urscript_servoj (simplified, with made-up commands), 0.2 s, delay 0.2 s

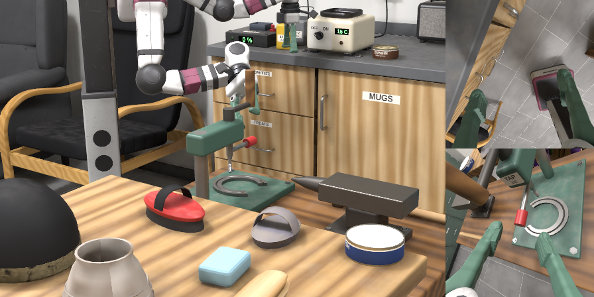R joints -10 23 109 -33 -100 -35, 269 -518 894, -4 -82 -57, -51 51 -69, 50. L joints 52 6 63 11 -113 13, 561 215 927, 0 0 -100, 0 -100 0, 100. Torso joints 787. Camera -50 -2283 1395, 14 94 -31, 99 -15 -3
right: servoj([-0.1745, 0.3981, 1.8993, -0.5718, -1.7483, -0.6075])
right: rq_move(129)
left: servoj([0.9135, 0.1129, 1.0940, 0.1977, -1.9649, 0.2283])
left: rq_move(0)
set_torso([0.787])

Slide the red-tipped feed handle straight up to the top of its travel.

right: servoj([-0.1685, 0.3869, 1.9087, -0.5824, -1.7661, -0.6188])
left: servoj([0.9184, 0.1086, 1.0871, 0.1944, -1.9623, 0.2278])
